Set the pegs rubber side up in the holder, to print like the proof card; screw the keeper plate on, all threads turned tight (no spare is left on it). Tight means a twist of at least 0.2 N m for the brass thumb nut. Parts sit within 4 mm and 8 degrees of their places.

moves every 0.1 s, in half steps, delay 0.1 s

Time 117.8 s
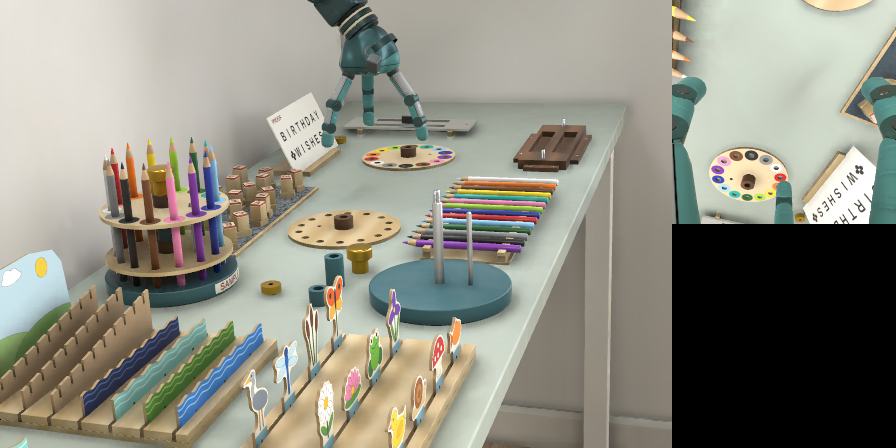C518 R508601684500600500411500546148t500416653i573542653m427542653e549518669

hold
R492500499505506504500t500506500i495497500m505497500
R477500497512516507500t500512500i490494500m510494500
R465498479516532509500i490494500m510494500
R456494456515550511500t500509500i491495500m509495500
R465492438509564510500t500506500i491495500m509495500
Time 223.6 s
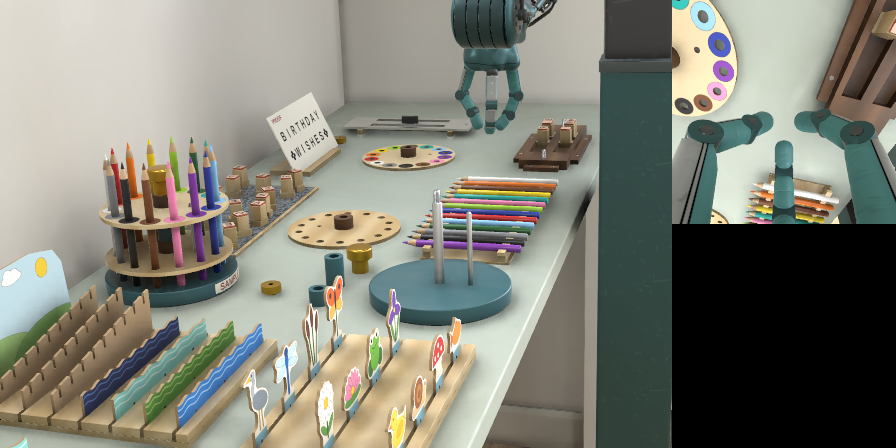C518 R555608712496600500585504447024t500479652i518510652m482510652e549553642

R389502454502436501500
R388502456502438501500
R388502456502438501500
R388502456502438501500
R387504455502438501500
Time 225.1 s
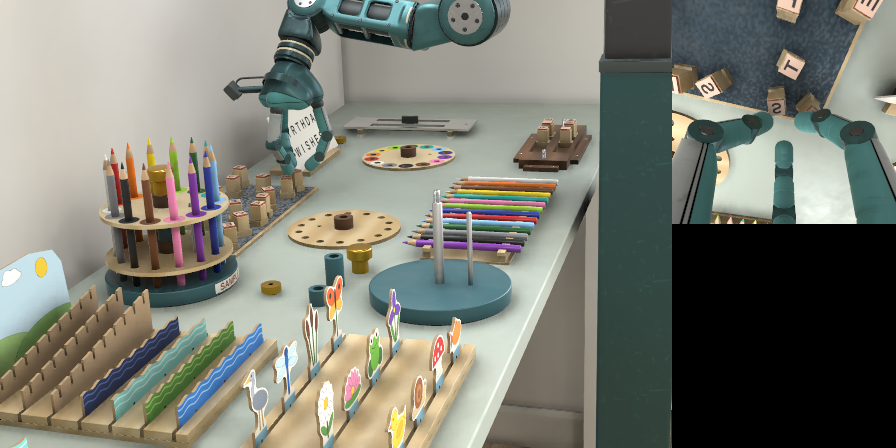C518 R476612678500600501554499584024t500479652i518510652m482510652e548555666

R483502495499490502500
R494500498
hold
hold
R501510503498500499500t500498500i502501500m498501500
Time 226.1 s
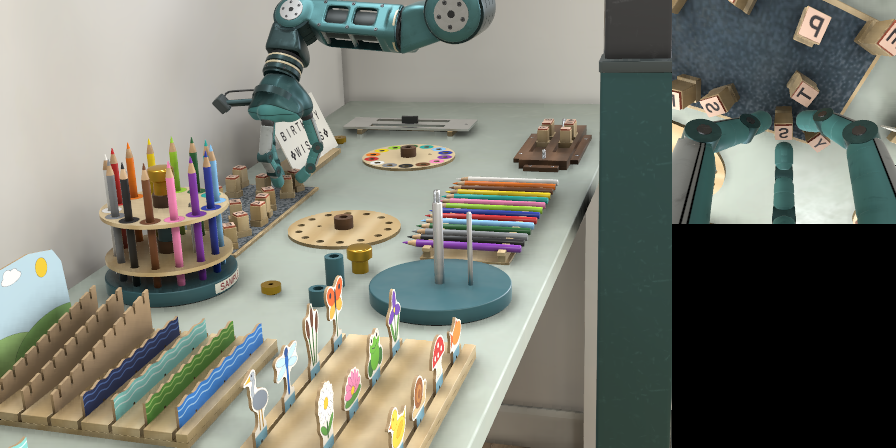C518 R473616678500600500548500588028t500478652i519511652m480511652e543554668

R500500500
hold
Rt500502500i498499500m501499500
Rt500504500i496498500m503498500
hold
Rt500504500i496497500m503498500
Rt500504501i495497500m503498501
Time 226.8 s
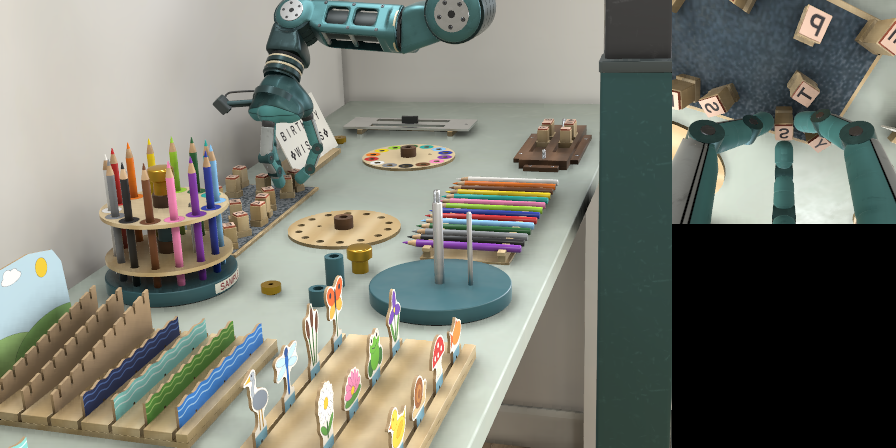C518 R473616677500600500548500588023t500481652i517510653m482510652e543554668

Rt500499500i500500499m503498500
Ri500500499m504498500
Rm505497500
hold
Rm505497500
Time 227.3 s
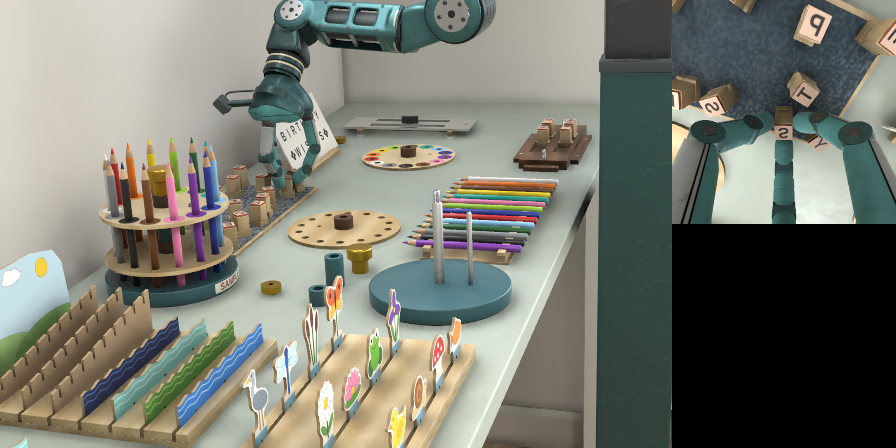C518 R473616678500600500548500588020t500480652i516509652m487508653e543554668

Rm505497499
Rm505497499
Rm505497500
hold
Rt500502499i497498499m502499498
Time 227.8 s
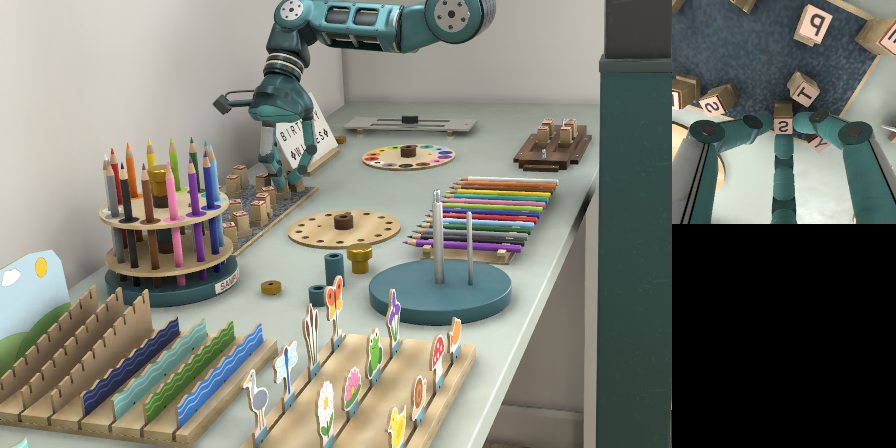C518 R473616677500600500548500588015t500480652i516509652m493504652e543554668

Rt500505498i493496497m505497496
Rt500504499i495497498m503498497
Rt500504499i495497498m503498498
Rt500504498i494497497m504498497
Rt500505498
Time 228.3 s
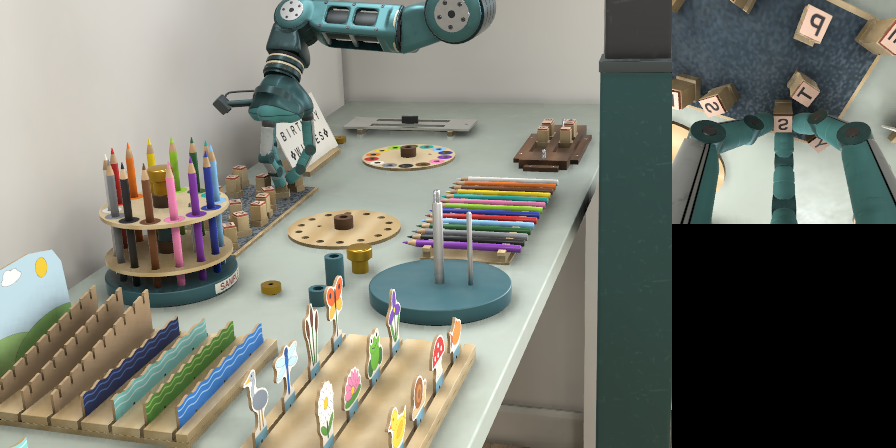C518 R473616677500600500548500588011t500481652i515508652m495503651e543554668

Ri493496497m504497497
R500498500t500505498
R500484500i493496497
R500470500
R500454500t500506497i493496496
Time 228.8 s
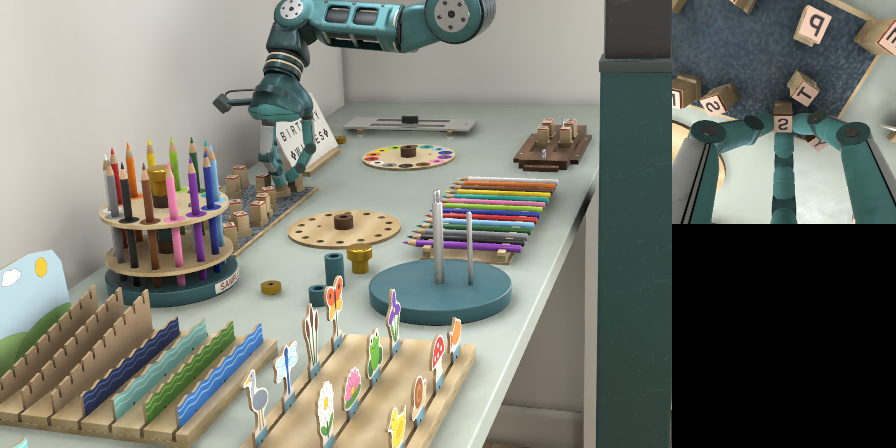C518 R473615678500600500548500588010t500482652i514508652m495503651e543554668

R499448502502500501500m505497497
R498464516507496505500i492496496
R498488532511490511500
R509498541515474521500
R525498543523458529500t500507497
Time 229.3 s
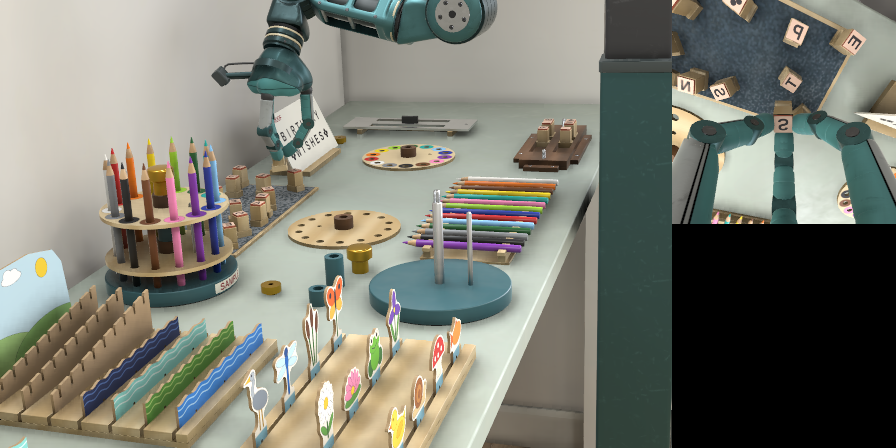C518 R473606681496600504545499589010t500482651i514508651m496503651e543555668

R557498541529446534500i491495495
R586498534531440530500
R604498515528442520500i490495495m506496497
R611498503526446511500i491495495m505496497
R615500515529448508500
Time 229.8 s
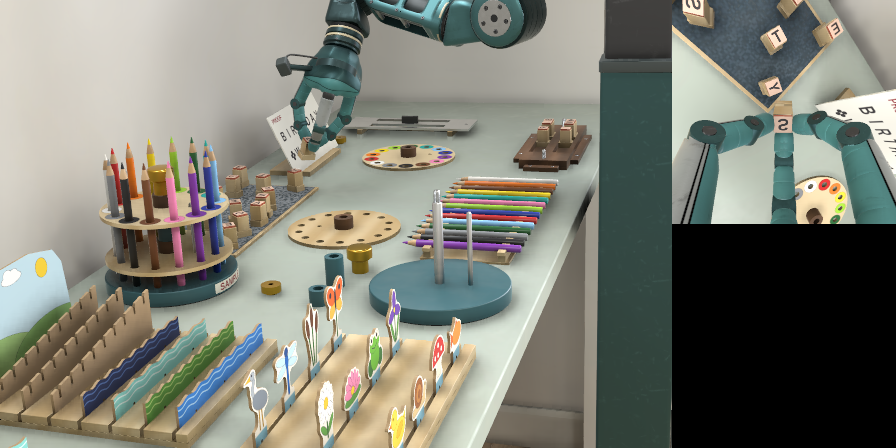C518 R488605690466592517503484599010t500482651i514508651m496503651e561556659

R615500537536452508500
R615502546536464508500
R617502542534470501500
R614500528537458485500
R611498520539442469500
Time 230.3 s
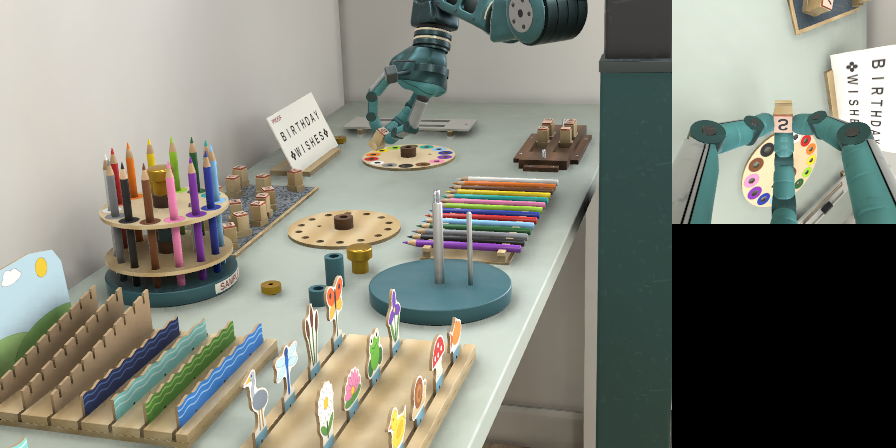C518 R515605697451584524472459587010t500482651i514508651m496502651e569552639

R607496525540432460500
R606498531539428458500
R609500539537426459500
R613500545532422459500
R610502548525424461500
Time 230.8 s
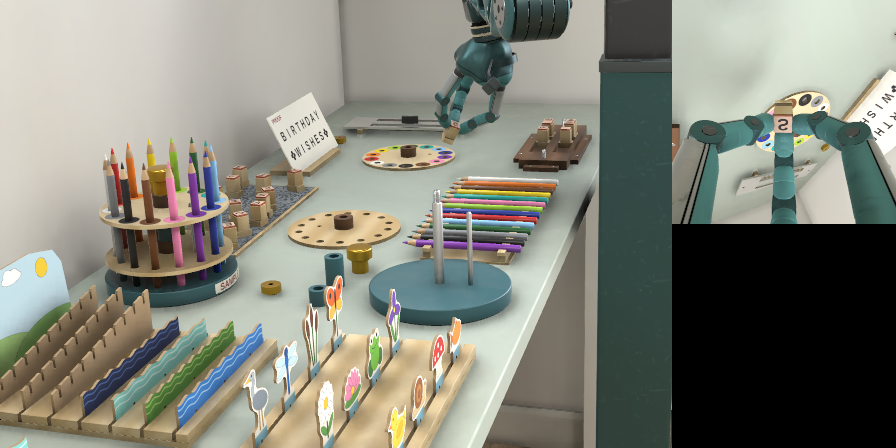C518 R546604705460587528419452533010t500482651i514508651m496502651e561549629

R604504552518426462500
R598506560513428464500i490495495m504497497
R594504565508426464500
R587504556501430466500
R580504538497440466500
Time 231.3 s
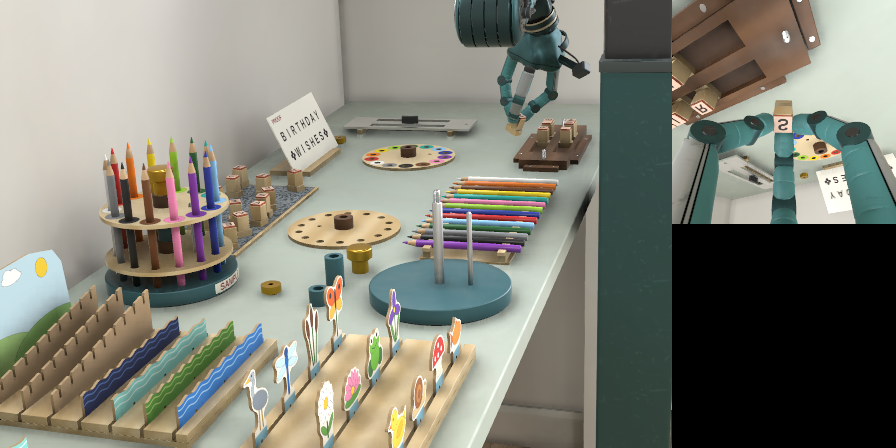C518 R572605718472595517408479466010t500482651i514508651m496502651e550553640

R568502509493456469500
R554500486491472475500t500508497i490495495m504497498
R534500480492486482500
R521504485496492490500
R510516491498496495500
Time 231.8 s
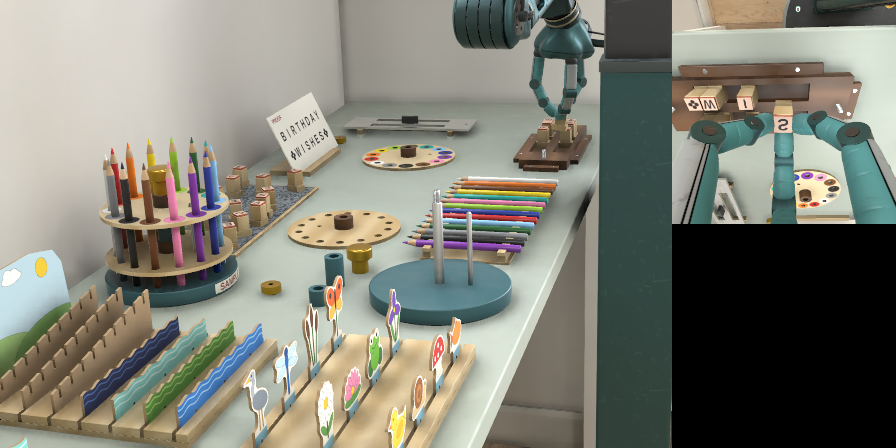C518 R588606720491600504423496436010t500482652i514508651m496503651e550554647

R503530497
R500532500
R500526500
R500516500
hold
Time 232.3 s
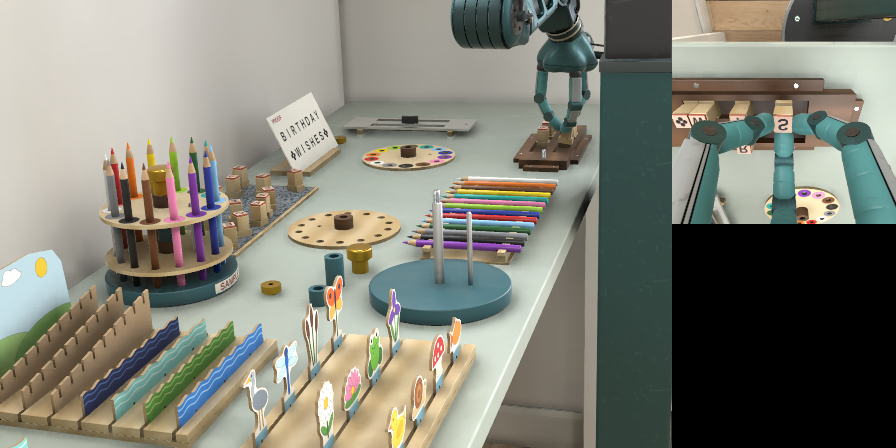C518 R590612718493600503424496435010t500482652i514508651m496503651e550554647

hold
hold
R499500502t500508496i490496495m504496497
R495500507499498497500i490496495m504496497
R494500510500496496500i490496495m504496497
R494500510500496496500i490496495m504496497
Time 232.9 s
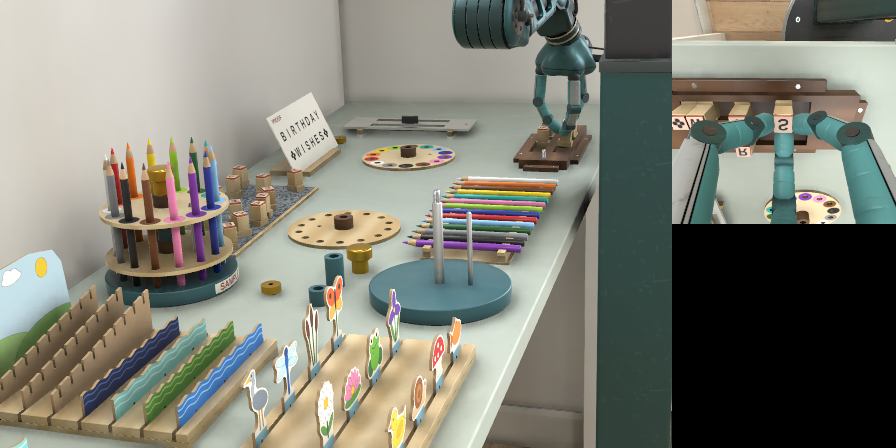C518 R589613719494600502425497434010t500482651i514508651m496503651e550554647

R497502507499496497500i490496495m504496498
R498504506i490496495m504497498
R501504503i490496495m504497497
R503504499i490496495m504496497
R505502498i490496495m504496497
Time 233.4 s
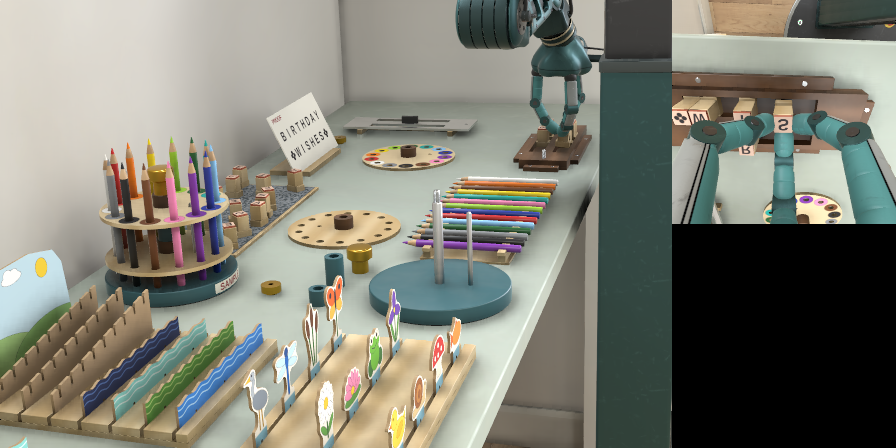C518 R589614721496600502426498433010t500482651i514508651m496502651e551554647

R505502498i490496495m504497497
R501504498500500496500i490496495m504497497
R496508500498500490500i490496495m504497498
R493510501495500487500i490496495m504497498
R495510502496500490500i490496495m504496498
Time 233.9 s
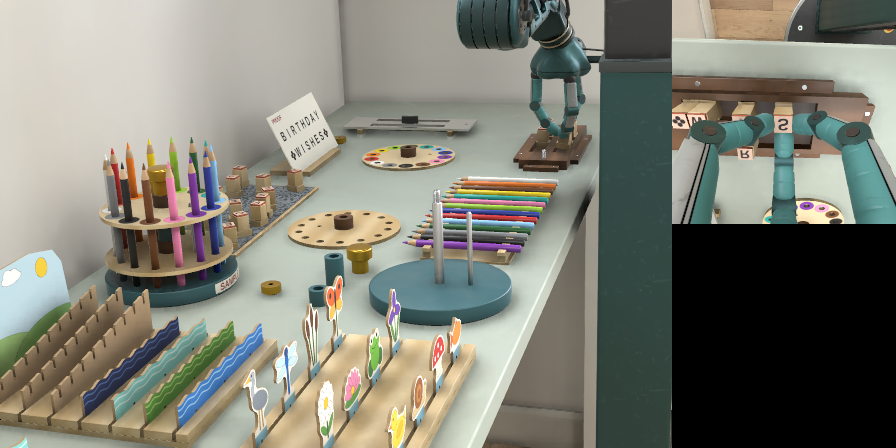C518 R589615720500600501426501433010t500482651i514508651m496503651e552554647

R494508504498500490500i490496495m504496497
R495506502i490496495m504496497
R497502501499500497500i490496495m504496497
Ri490496495
Ri490496495
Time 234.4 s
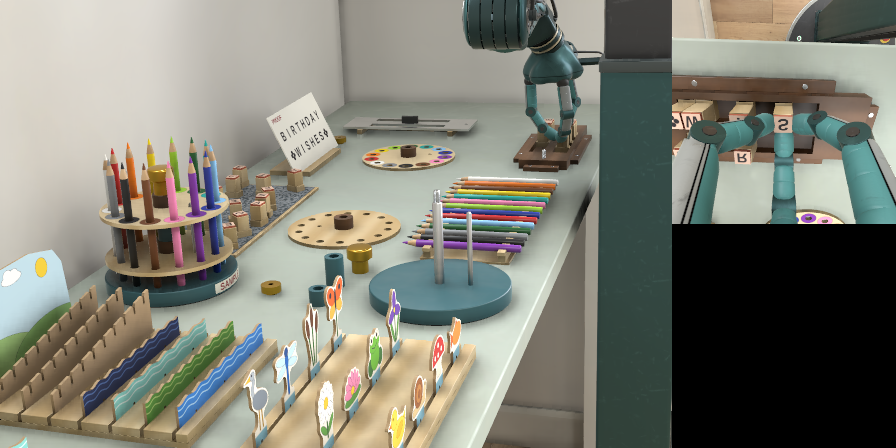C518 R588616721506600498426503433010t500482651i514508651m496502651e553554646

Rt500506497i492497496m503497498
Rt500502499i497499499m501499499
Rt500499500i501500500m499500500
Rt500499500i501501500m499501500
Rt500498500i502501500m498501500
Rt500498500i502501500m498501500
Rt500498500m498501500
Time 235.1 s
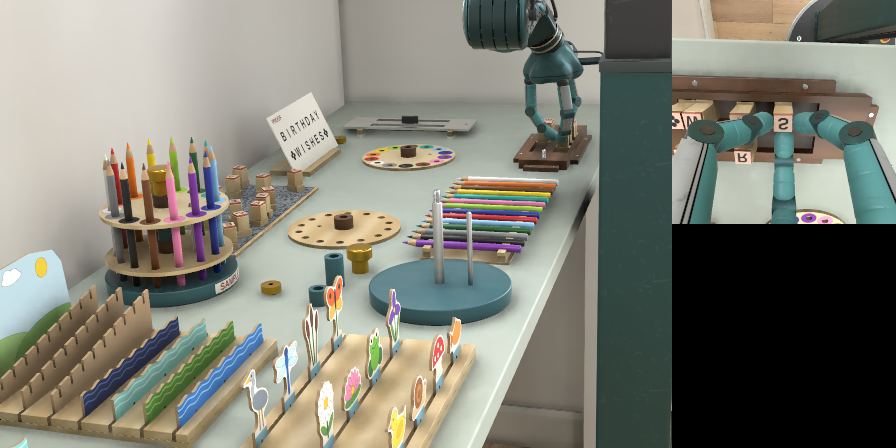C518 R588616721506600498426503433013t500480652i516509652m495503651e553554647

Rm497502500
Rm492505501
R500490500t500501500m490506501
R500480500t500501501i501500501
R501470498m494503501
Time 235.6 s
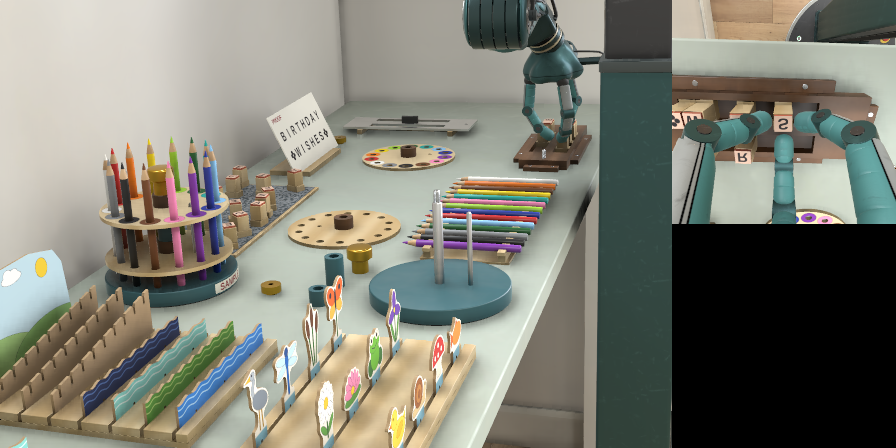C518 R588616721506600499426503433021t500478652i517510652m488507651e553554647

R499466502
R488478512501498503500
R474494522
R450500512498498506500
R426498495492498508500
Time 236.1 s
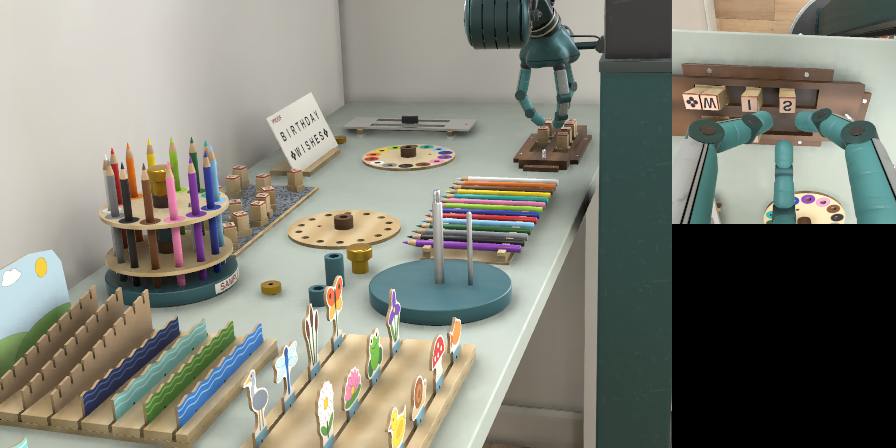C518 R586610723505600499427503432025t500479653i518511653m482510652e554555647

R407496468487496510500
R397496446485494511500
R390498437484490513500
R387498438484486513500
R386498442485482509500
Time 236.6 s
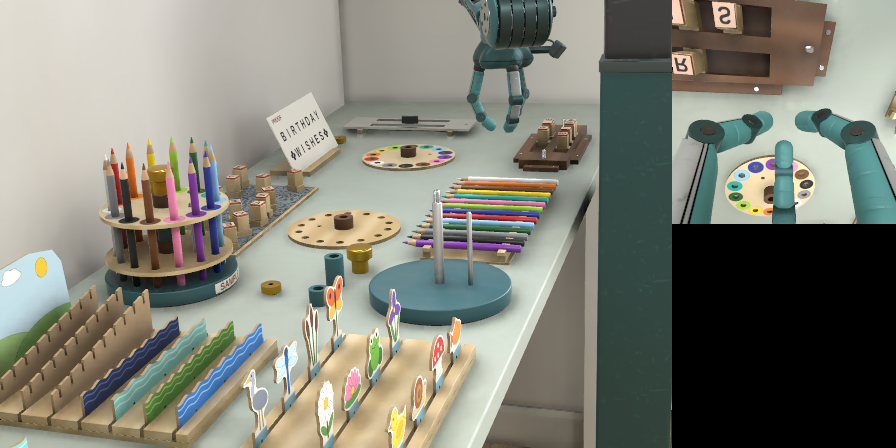C518 R562609714498599489430491429025t500479653i518511653m482510652e561554643

R384500445486478507500
R381500448488474504500
R379500447489472500500
R379500447491474496500
R378500449496478494500
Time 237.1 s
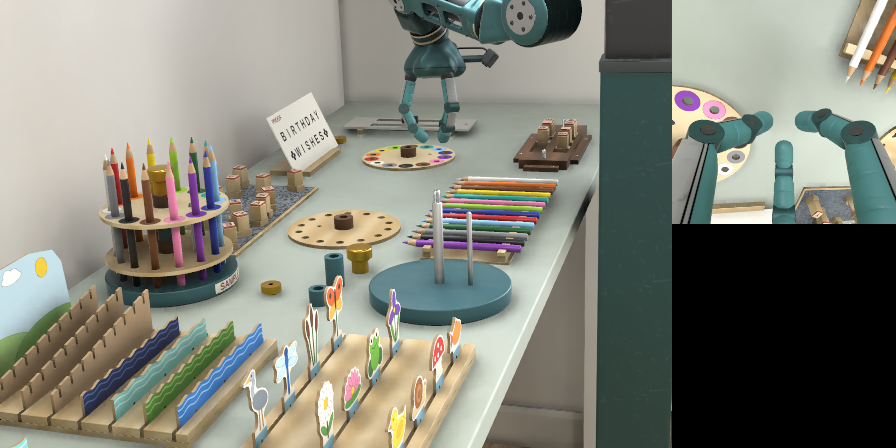C518 R532609700499598478446481418025t500479653i518511653m482510652e569554650

R376500448499484491500
R378502449502488490500
R378502449506488496500
R379502447509488504500
R386504442512488507500
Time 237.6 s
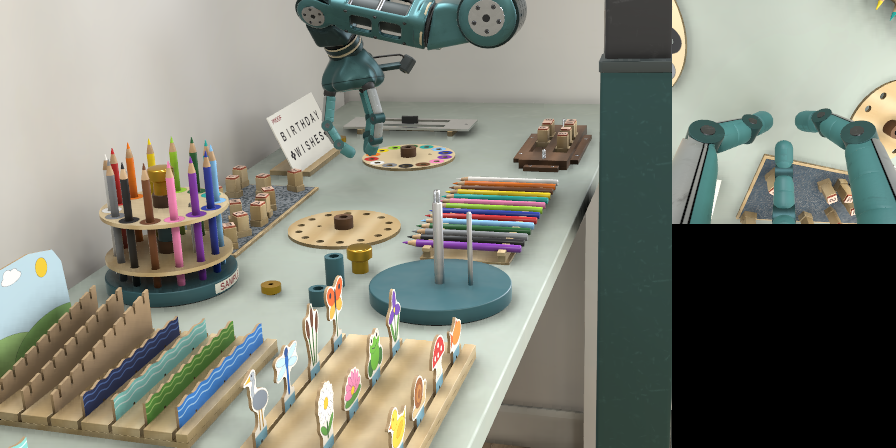C518 R501609686509598480458486410025t500479653i518511653m482510652e551556664

R391504439511490505500
R388502451505498498500
R381500468499506491500
R384502467499508491500
R393504455506504496500
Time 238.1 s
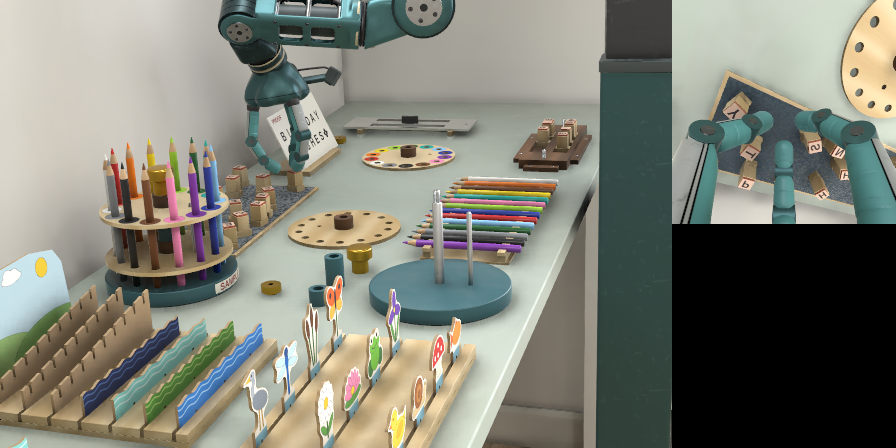C518 R471610673511599488462493408025t500479653i518511653m482510652e524549663

R404506449511496509500
R414504451512490522500
R438506450510488522500
R464506450509492515500
R485506457508496508500
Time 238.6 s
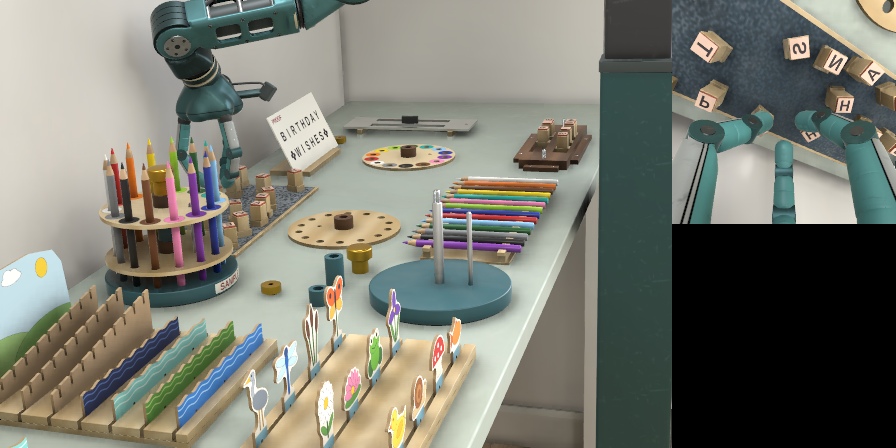C518 R447611661503600496466497406025t500479653i518510653m482510652e503536655

R499504467506496502500
R505504483
hold
R502500501
hold
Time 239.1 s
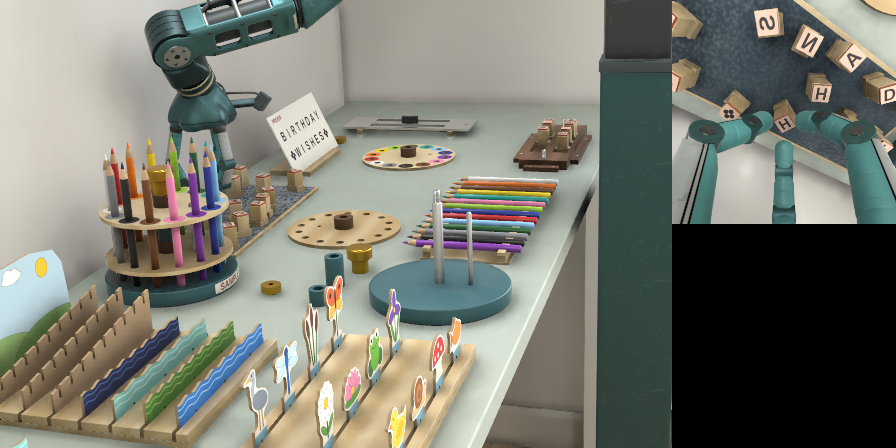C518 R445612654500600501469501405025t500479653i518511653m482510652e501534650

R500502500t500498500i501501500m499501500
R500510500
R501518498498500499500t500499500
R501520498
R500514500
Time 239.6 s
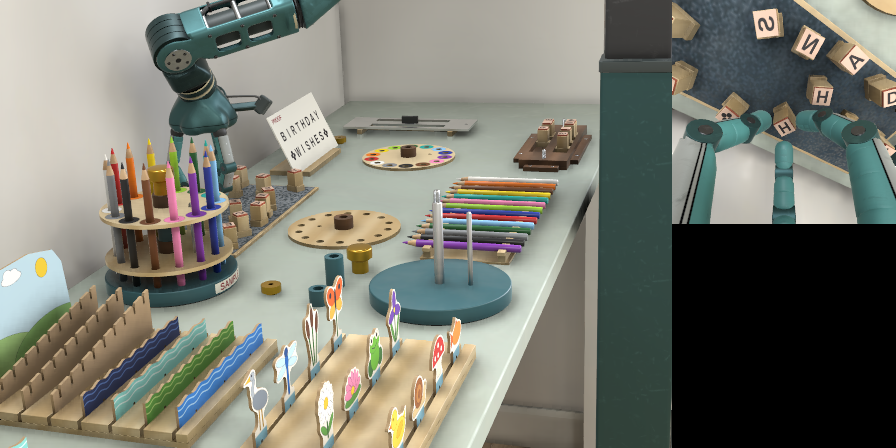C518 R446614654500600500469500405028t500478653i519511653m481511652e500533650

R500508500
hold
hold
hold
Rt500505500i495497500m504498500
hold
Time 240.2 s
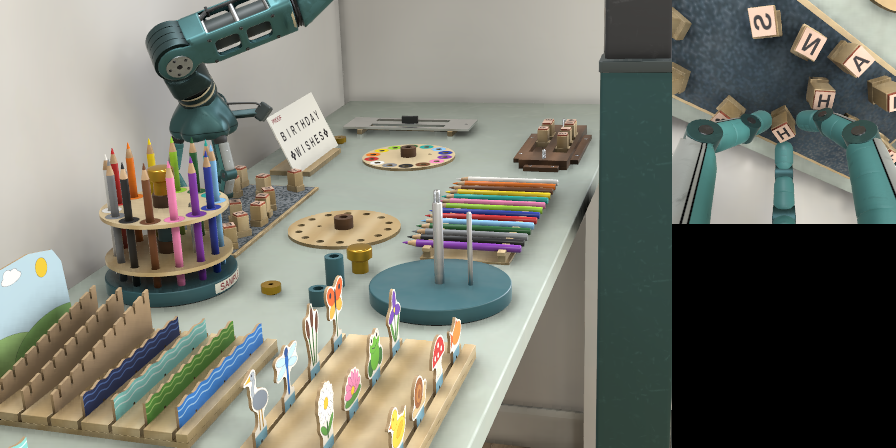C518 R446616654500600500469500405028t500478653i519511653m481511652e499532650

Rt500505500
Rt500503500i495497500
Rt500500499i495497500m499500500
Ri495497500
Rt500504498i497498498m504498498
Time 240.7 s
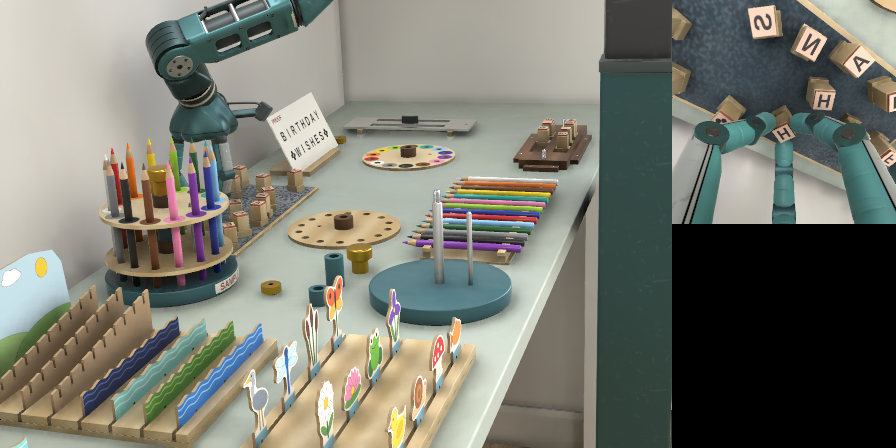C518 R446616654500600500469500405019t500482653i513507653m483510653e499532650

Rt500508497i494496495m509495496
Rt500511496i491495493m513493494
hold
Ri492496496
hold
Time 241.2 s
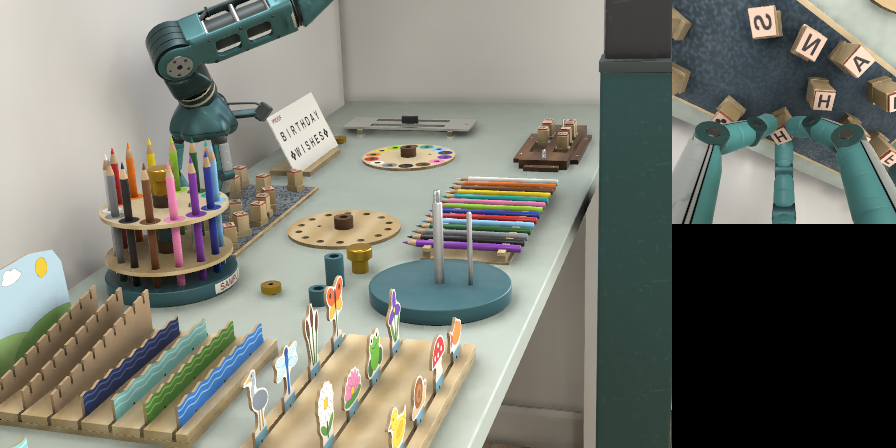C518 R446616654500600500469500405014t500484652i510506651m484509652e499532650

hold
R500484500
R500468500
R500454500
R501448503
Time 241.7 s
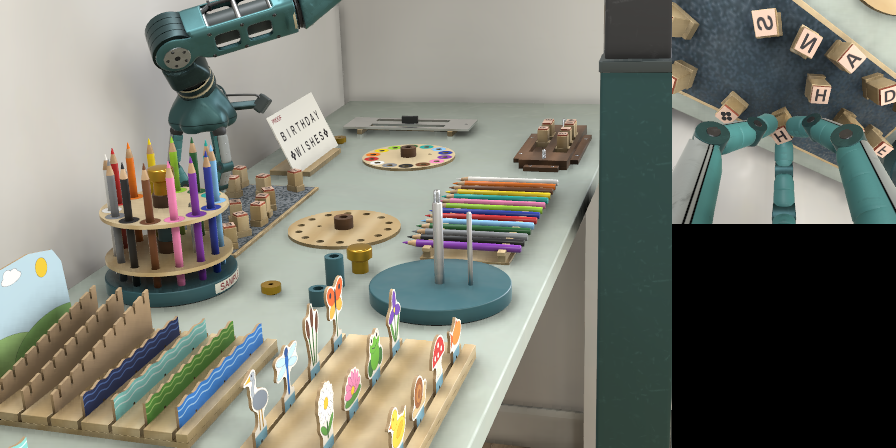C518 R446612654500600500469500405014t500484652i510506651m484509652e501534650

R501464518499502502500
R505488535496506500500
R526500548492510492500i493497496
R549498555488512488500
R572498556491508496500
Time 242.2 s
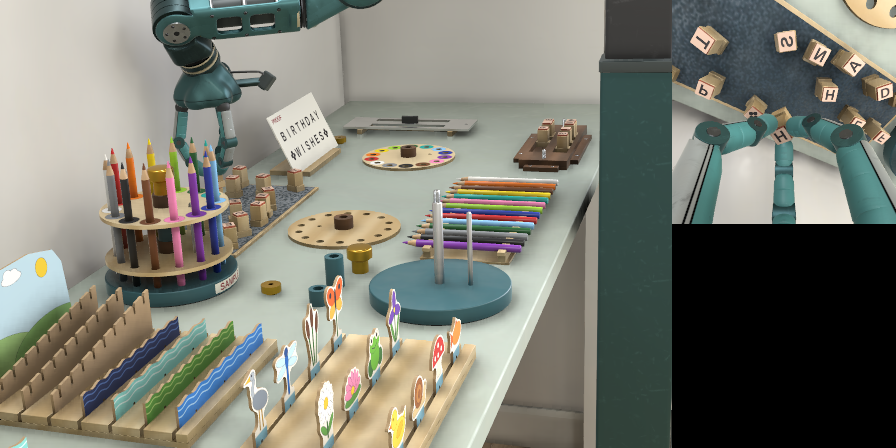C518 R449606661503600496464497407014t500484652i510506651m484509652e505538655

R586496553494504508500
R602496547496500516500
R615496541493500517500i494497497m512494494
R623496538491502511500
R621496537489506506500
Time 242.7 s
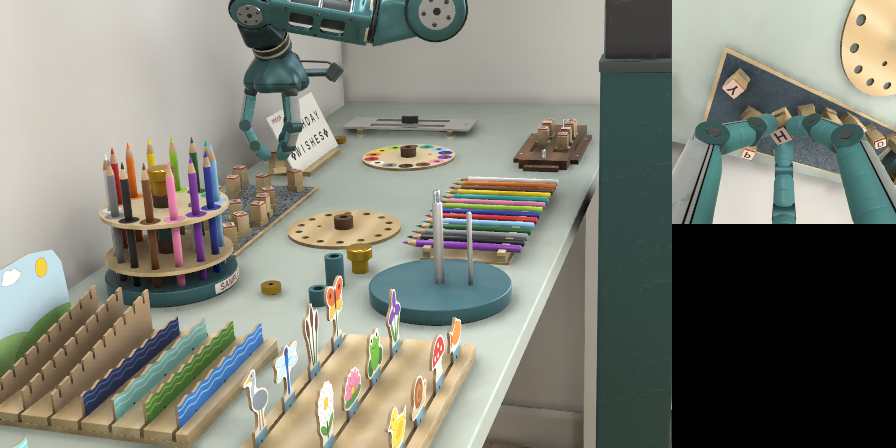C518 R474605674494599488462487408014t500484652i510506651m484509652e533552662

R620498539488510502500
R619500541490514498500
R619500543490520494500
R618498545490526492500
R618500545489534491500
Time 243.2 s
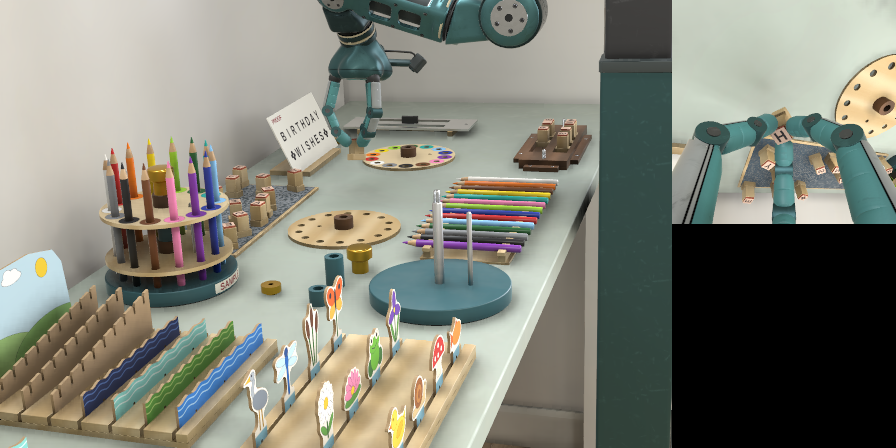C518 R506604684492597479451478416014t500484652i510506651m484509652e561556661

R618502545489540491500t500510495i494497497m512494494
R619502543491546490500i494498498m512494494
R619502543497548492500i495498498m513494494
R619502543504546495500i494498497m513494494
R620504539510542496500m513495494
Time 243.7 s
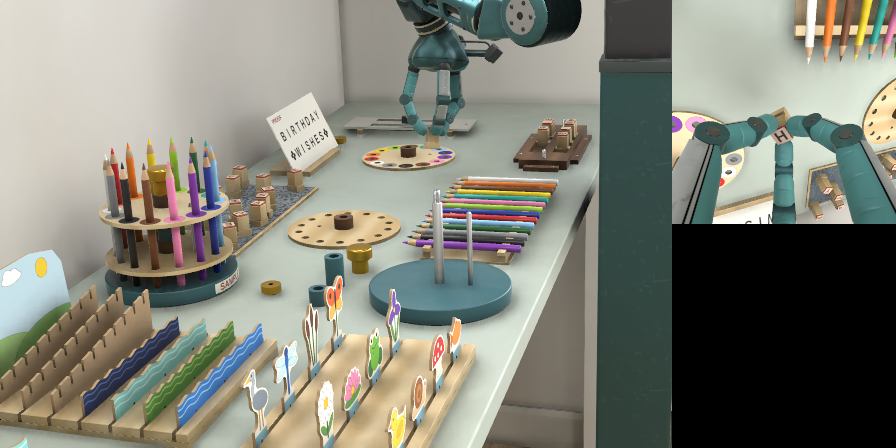C518 R536604695488596475422475443014t500484652i510506652m484509652e569554649

R619504541515540495500m513495494
R617504547518540492500i494498497m513495494
R614504554519536491500i494498497m513495494
R610506554519528491500i494498497m513495494
R602506556519520491500i494498497m513495494
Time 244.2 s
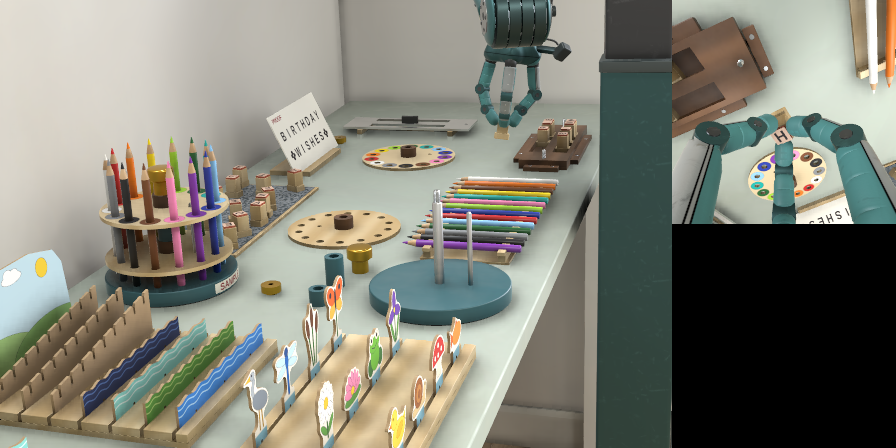C518 R566605707485599493406484470014t500484652i510506651m484509652e559553640

R592506554517514490500m513495494
R577504534514510493500m513495494
R560502506509508495500m513495494
R540502486504508495500m513495494
R523500481502506496500m513495494
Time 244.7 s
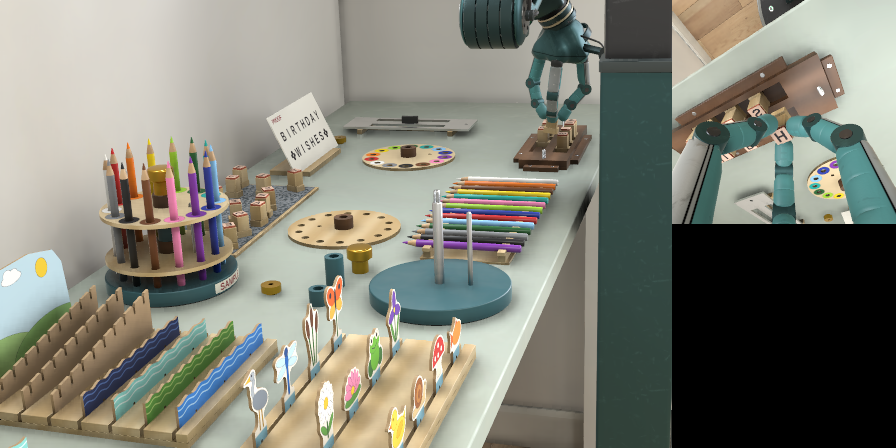C518 R587606714490599505403491479014t500484652i510506651m484509652e552554647

R509510489m513495494
R503524497m513495494
R500534500m513495494
R500530500i494498497m514495493
R501520498i494498497m514495493
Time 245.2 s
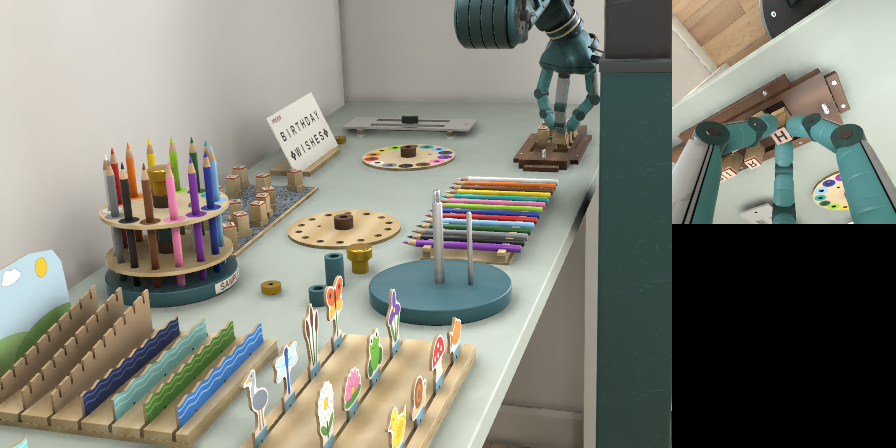C518 R589610712491599506402492481014t500484652i510506651m484509652e551554645

R500508500i494498497m514496493
Ri494498497m514496494
R500500500i494498497m514496494
Ri494498497m514496494
R499502502502500501500i494498497m514496494
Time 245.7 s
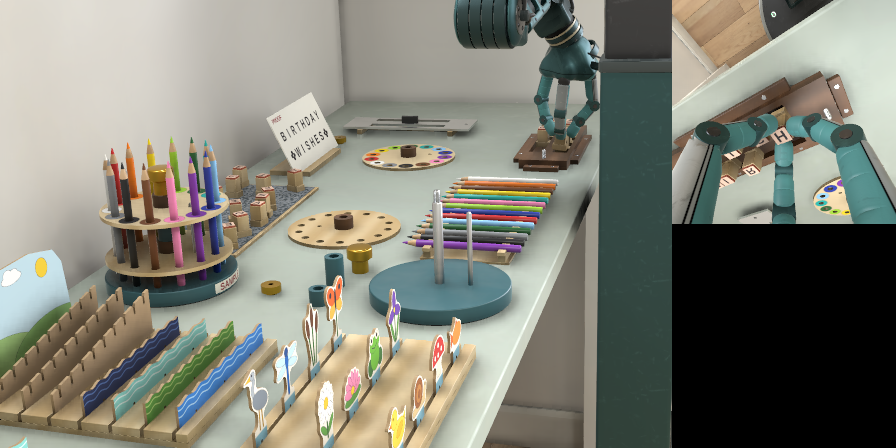C518 R589613712491599506402492481014t500484652i510506651m484509652e551554645

R500506504504498500500i494498497m514496493
R502506505505496498500i494498497m514496493
R503504503i494498497m514496493
R504502500i494498497m514496494
R504502500i494498497m514496494
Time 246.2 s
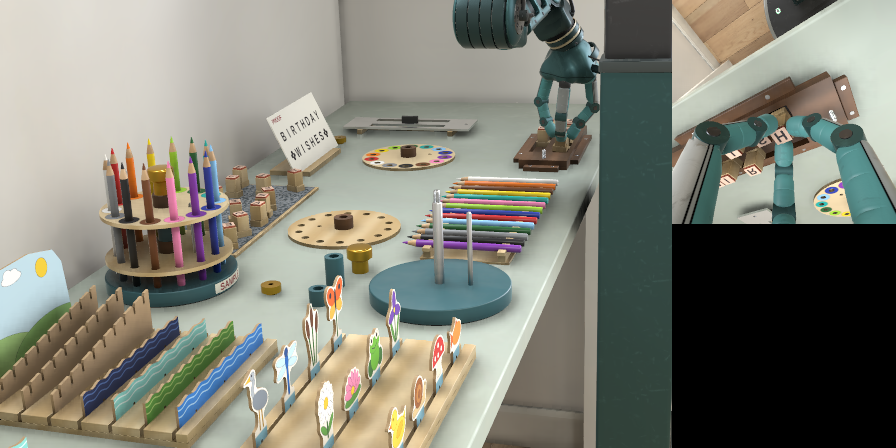C518 R589614713492599508402494479014t500484652i510506651m484509652e550554644

R503504499503500497500i494497497m514496494
R498504499506500492500i494497497m514496494
R493506497509500484500i494497497m514496494
R490508498513502479500i494497497m514496494
R493508501515502480500i494497497m514496494
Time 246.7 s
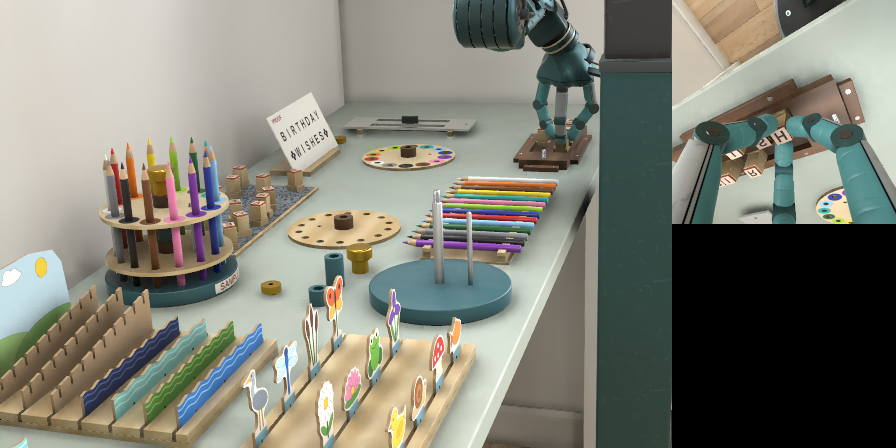C518 R589615713497599512402500479014t500484652i510506651m484509652e550553641

R497504507i494497497m514496494
R502500512i494497497m514496494
R505500513i494497497m514496494
R504500512i494497497m514496494
R504500512i494497497m514496494
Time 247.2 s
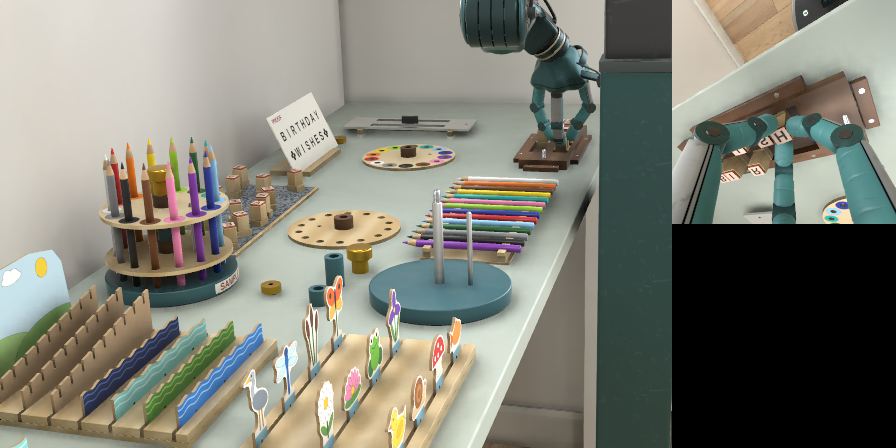C518 R589616715506598518402510480014t500484652i510506651m484509652e551552638

R504500510i494497497m514496494
R504500510i494497497m514496494
R504500510i494497497m514496494
R504500512i494497497m514496494
R504500512i494497497m514496494
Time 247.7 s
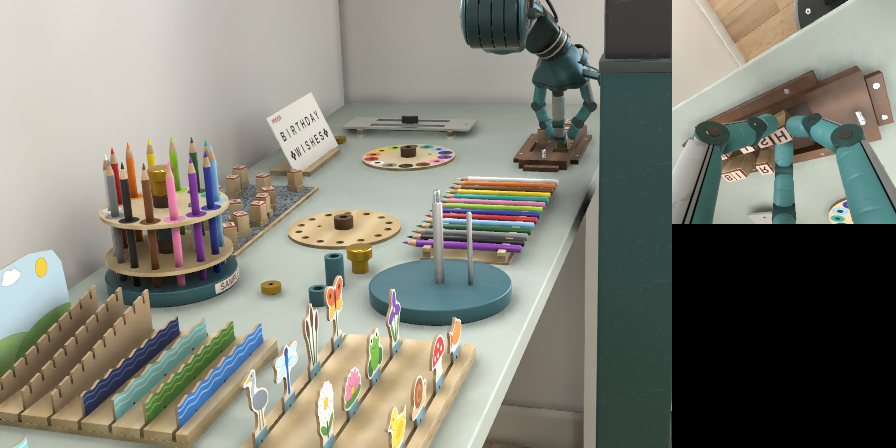C518 R590616718506598518402510480014t500484652i510506651m484509652e552553641

R504500512i494497497m514496494
R502500510i494497497m515497494
R502498510i494497497m515497494
R504498512i494497497m515497494
R505500513m515497493
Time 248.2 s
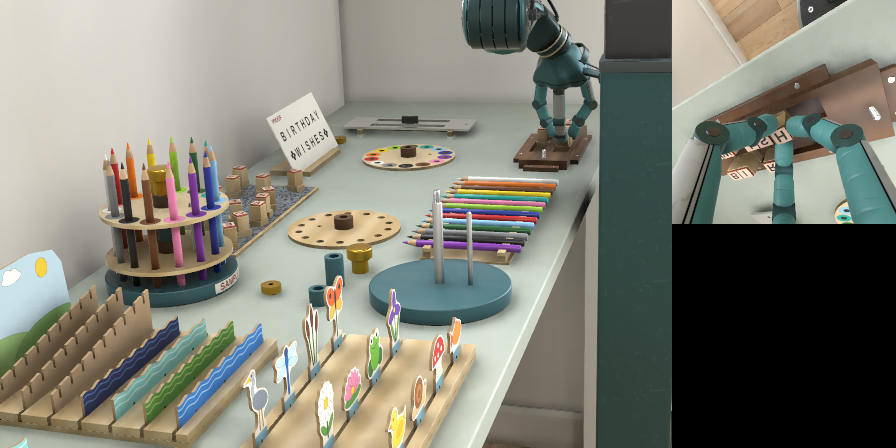C518 R591616721506598518402510480014t500484652i510506651m484509652e553554643

R504500510m515497493
R504500510m515497493
R504500510m514497494
R504500512i493497497m514497494
R504502512495500502500i493497497m514497494
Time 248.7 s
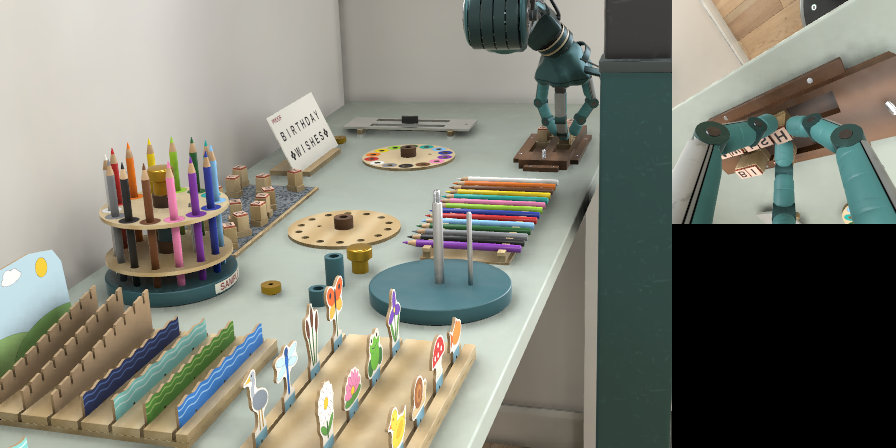C518 R592616724506598518402510480014t500484652i510506651m484509652e553554647

R504502512485500505500i493497497m514497494
R505502513477500508500i493497497m514497494
R504500510482500508500i493497497m514497494
R502500505i494497497m514497494
R501500503498500499500m514497494
